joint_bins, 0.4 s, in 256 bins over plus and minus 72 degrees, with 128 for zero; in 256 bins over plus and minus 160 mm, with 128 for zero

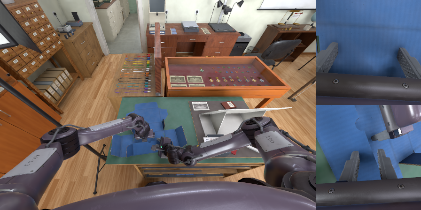R joints 51 36 -121 100 22 -44 22, 412 -46 45, 62 31 -72, 78 -27 56, 30. L joints 54 16 -95 72 -54 -36 134, 469 36 17, 22 0 -98, -1 -100 0, 99. Torso joints 879. Base. Camera 127 -9 785, 63 -8 -77, -12 -99 0

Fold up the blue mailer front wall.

134 138 142 148 77 124 151 79 128 128 128 128 128 128 128 231 129 128 128 128
